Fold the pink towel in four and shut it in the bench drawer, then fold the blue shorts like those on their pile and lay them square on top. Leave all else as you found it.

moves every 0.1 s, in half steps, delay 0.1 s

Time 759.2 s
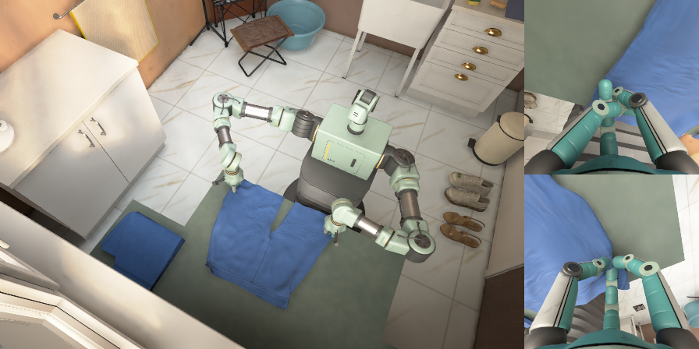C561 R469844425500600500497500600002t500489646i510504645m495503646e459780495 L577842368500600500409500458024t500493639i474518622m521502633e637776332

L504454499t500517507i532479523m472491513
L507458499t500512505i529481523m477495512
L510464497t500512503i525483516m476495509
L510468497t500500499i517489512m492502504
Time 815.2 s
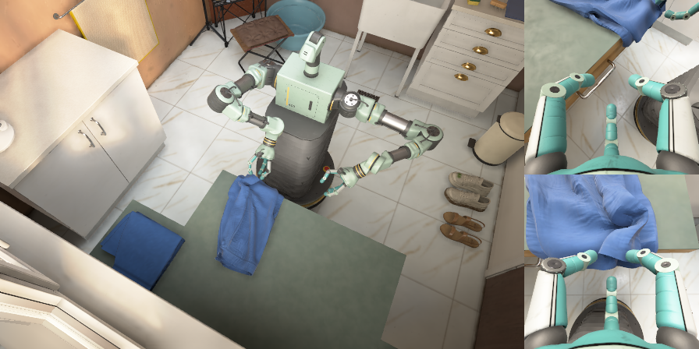C561 R496839438467572439441535573048t500468647i528516647m473516647e458758484 L575829414425565484451462578057t500536646i532482647m469482646e681787455

R483496473
R483496473
R485494476
R488494479
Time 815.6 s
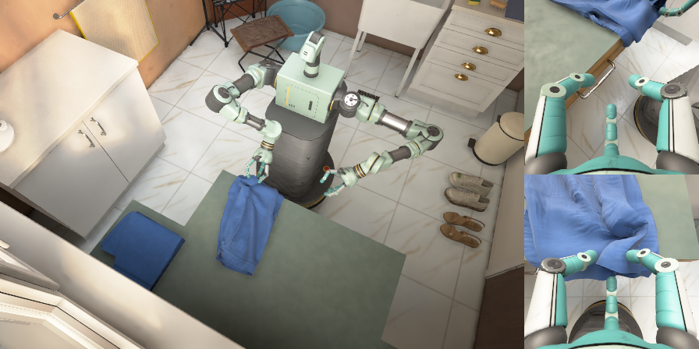C561 R494839434467572439441535573048t500468647i528516647m473516647e456759485 L575829414425565484451462578057t500536646i532482647m469482646e681787455

R491496486
hold
hold
hold
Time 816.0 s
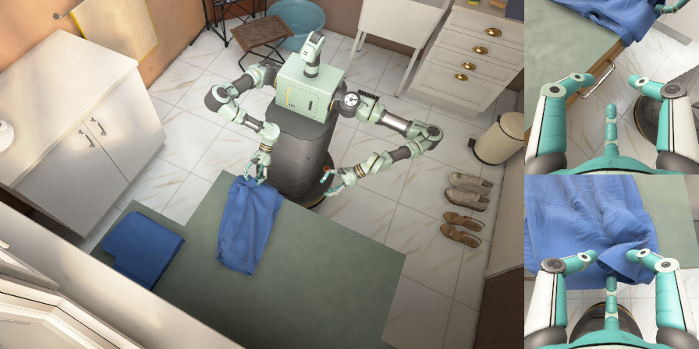C561 R492839431467572439441535573048t500468647i528516647m473516647e455759486 L575829414425565484451462578057t500536646i532482647m469482646e681787455

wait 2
Rt500505500i496498500m504498500
hold
Rt500505500i496498500m504498500
Rt500505500i496498500m504497500
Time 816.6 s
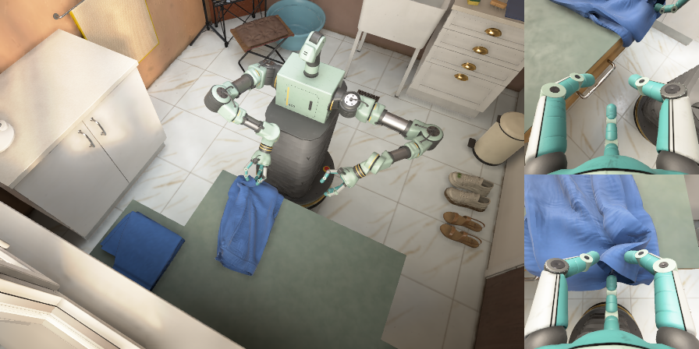C561 R492839431467572439441535573040t500473647i525514647m476514647e455759486 L575829414425565484451462578057t500536646i532482647m469482646e681787455

Rt500505500i496498500m504497500
Rt500505500i496498500m505497500
Rt500505500i496497500m505498500
Rt500505500i496497500m505498500
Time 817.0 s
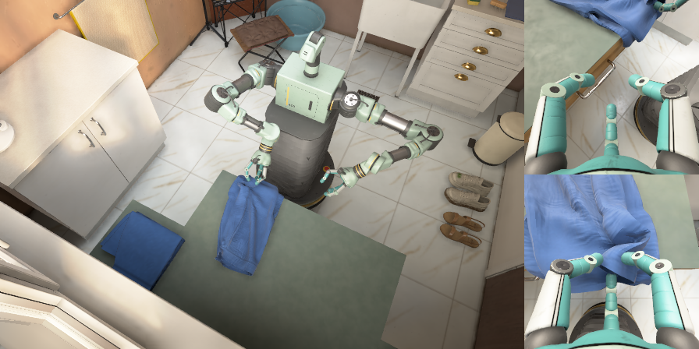C561 R492839431467572439441535573029t500479647i520512647m481511647e455759486 L575829414425565484451462578057t500536646i532482647m469482646e681787455

Rt500505500i496497500m505498500
Rt500505500i495498500m505497500
Rt500505500i495498500m505497500
Rt500505500i495497500m505497500
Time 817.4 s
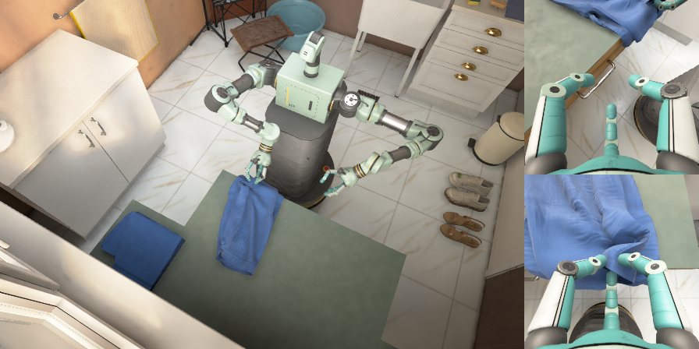C561 R492839431467572439441535573017t500485647i516509647m486508647e455759486 L575829414425565484451462578057t500536646i532482647m469482646e681787455

Rt500505500i495497500m505497500
Rt500505500i495497500m505497500
Rt500505500i494497499m506497499
Rt500506500i494496499m506496499
